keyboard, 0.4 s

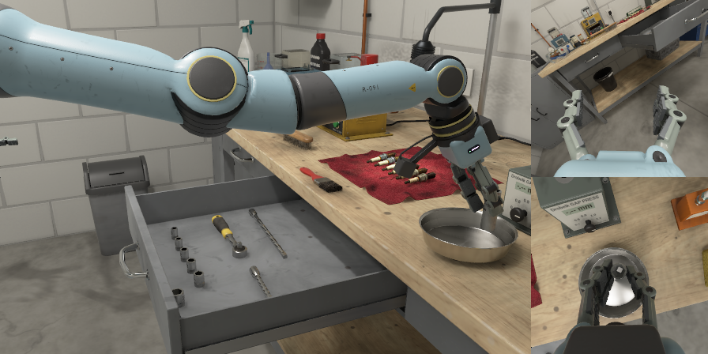R 348 320 724, 49 87 6, 14 0 -99, 22. L -732 432 1349, 99 17 -1, -9 43 -90, 104. Camera 557, 0 35 94, 100 1 0

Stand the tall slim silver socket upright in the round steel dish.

R> a2 f7 s1 x22
